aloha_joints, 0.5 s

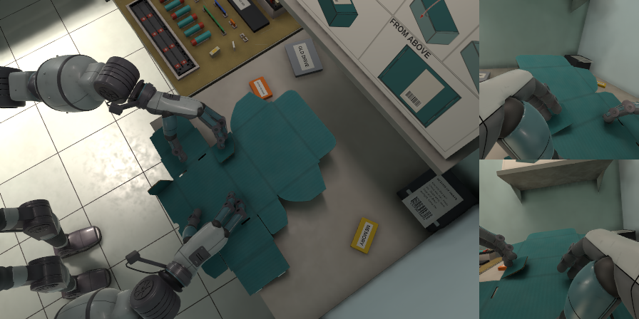R joints 24 14 4 108 63 -44 -4, 706 -177 39, 37 71 -61, 89 -8 45, 88, tips 22 3 153, 30 111 155, 5 112 155. L joints 44 20 -27 108 38 -54 42, 723 -32 80, 7 -69 -72, -99 6 -15, 80, tips 22 -8 154, 30 -108 154, 6 -109 154. Torso joints 465. Base. Camera 753 -398 934, 6 33 -94, 94 -34 -6
[0.767, 0.355, -0.468, 1.892, 0.659, -0.942, 0.733, 0.68, 0.022, -0.008, 0.154, 0.030, -0.108, 0.154, 0.006, -0.109, 0.154, 0.424, 0.245, 0.078, 1.881, 1.098, -0.763, -0.070, 0.74, 0.022, 0.003, 0.153, 0.030, 0.111, 0.155, 0.005, 0.112, 0.155, 0.465, 0.000, 0.000, 0.000]

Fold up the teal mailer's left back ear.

[0.723, 0.367, -0.339, 1.771, 0.986, -0.942, 0.820, 0.68, 0.022, -0.007, 0.154, 0.030, -0.108, 0.155, 0.005, -0.108, 0.154, 0.422, 0.244, 0.073, 1.868, 1.117, -0.743, -0.109, 0.75, 0.011, 0.001, 0.152, 0.030, 0.111, 0.155, 0.006, 0.112, 0.155, 0.465, 0.000, 0.000, 0.000]
